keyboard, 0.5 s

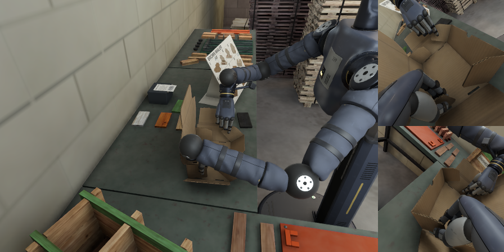R 145 639 869, 0 100 0, -16 0 -99, 0, tips 15 38 124, 17 51 126, 6 43 71, -10 40 63, -21 39 57. L 24 665 661, 0 100 0, -21 0 -98, 0, tips 15 -38 123, 24 -52 125, 6 -50 125, -10 -43 56, -22 -41 51. Base. Camera 1528, -2 58 82, 100 4 0

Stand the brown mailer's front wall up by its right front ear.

R> a12 f5 k1 e5 l2 middle 0 0 -4 ring 0 0 -4 little 0 0 -2
